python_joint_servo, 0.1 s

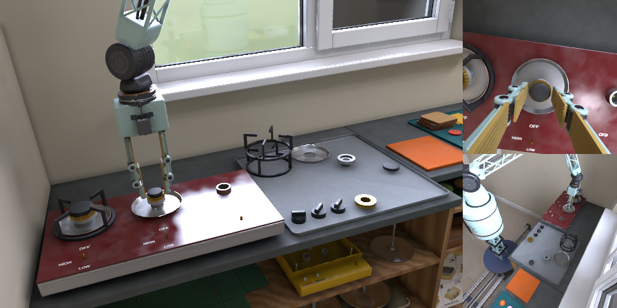R joints 40 63 88 0 29 50, 692 -553 886, 0 0 -100, -100 1 0, 51. Torso joints 333. Base. Camera 749 416 1409, -25 -87 -43, -95 31 -7
arm.servo_j([0.696, 1.099, 1.544, 0.000, 0.500, 0.881])
arm.gripper.move(0.051)
torso.move(0.333)
base.move(0.000, 0.000, 0.000)

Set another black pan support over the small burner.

arm.servo_j([0.709, 1.061, 1.568, 0.000, 0.515, 0.868])
